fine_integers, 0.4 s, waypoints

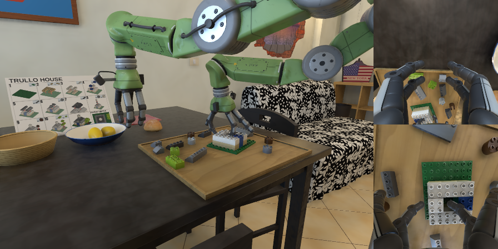R 454 -37 56, 3 -20 -98, -97 -26 3, 126, tips 18 -98 131, 18 104 128, -18 33 147, -18 -33 147. L 481 332 151, 0 0 -100, 100 1 0, 45, tips 18 30 147, 18 -30 147, -18 -31 146, -18 30 147. Base. Camera -137 540 303, 80 -54 -26, -56 -83 -1
45425,-3749,5631,23781,-18185,2095,12610,1833,-9819,13146,1842,10365,12824,-1842,3255,14672,-1842,-3305,14651,48096,33174,15071,22065,22303,-14,4482,1848,3042,14667,1842,-3040,14681,-1842,-3051,14618,-1842,3018,14667,0,0,0

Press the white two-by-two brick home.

45425,-3749,7031,23782,-18183,2093,12610,1833,-9912,13104,1842,10306,12800,-1842,3209,14666,-1842,-3450,14609,48067,33185,15110,22069,22305,-10,4518,1848,3009,14641,1842,-3001,14643,-1842,-3112,14656,-1842,3007,14606,-14,-2,1
